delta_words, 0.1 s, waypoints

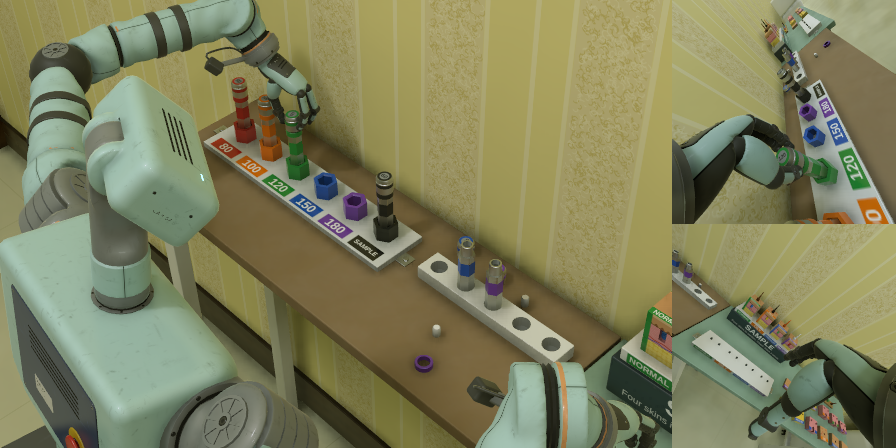R 207 907 633, 0 100 0, 82 0 57, 81, tips 13 -10 103, 18 89 104, 3 90 105. L -126 1112 1474, 0 100 0, -91 0 41, 20, tips 14 -23 104, 20 -55 105, 5 -56 105. Base. Camera 1237, -3 67 74, 100 5 0

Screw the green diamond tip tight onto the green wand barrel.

R near 1 L right 1 up 1 near 1 cw 30 close 14t500490498i498504499m500504499 B500499500
